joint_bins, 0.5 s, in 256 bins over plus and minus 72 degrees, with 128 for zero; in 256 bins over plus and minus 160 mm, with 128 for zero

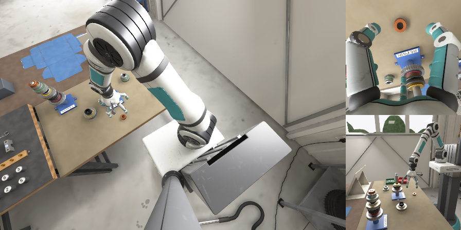R joints -31 30 115 -2 25 9, 505 269 920, 16 8 -98, 90 40 17, 148, tips 0 -82 146, 78 -25 147, 48 66 147, -48 66 147, -78 -25 147. Torso joints 723. Base. Camera -10 158 1644, 32 -21 -92, -53 -85 0

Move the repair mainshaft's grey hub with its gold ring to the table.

135 134 120 129 126 121 239 128 128 128 128 128 128 128 128 128 128 128 128 128 128 128 128 128 128 128
